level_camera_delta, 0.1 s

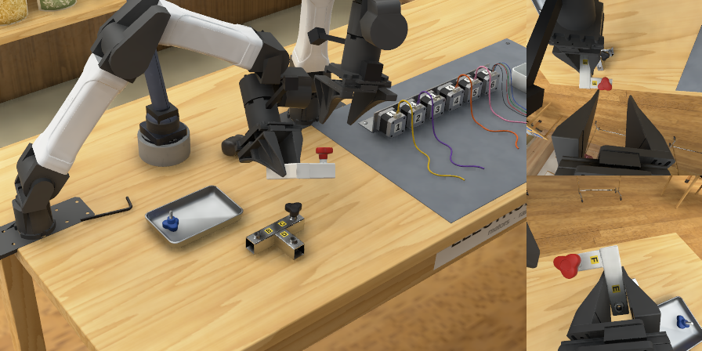R 57 851 1156, 21 51 -84, -87 -29 -39, 25. L 131 778 1203, -13 94 -30, 93 22 30, 48. Camera 986, 1 60 80, 100 -2 0

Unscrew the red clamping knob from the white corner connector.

R512490515493490503490
